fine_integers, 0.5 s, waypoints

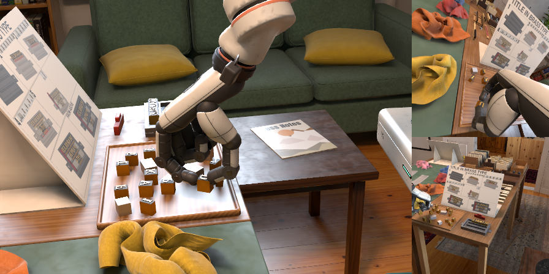R 540 194 38, -16 6 -99, 92 -35 -17, 5, tips 25 47 155, 25 85 157, 9 62 98, -14 57 88, -30 57 79. Camera 503 997 474, 4 -91 -40, -100 -2 -5
53988,19427,3764,-24655,-17108,1432,537,2453,4692,15459,2512,8510,15701,946,6208,9760,-1378,5705,8788,-2983,5689,7882

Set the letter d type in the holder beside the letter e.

56619,12451,6290,-23136,-18069,2226,0,2463,5392,15211,2613,7744,15360,949,6311,8988,-1462,5869,8037,-3026,5892,7298
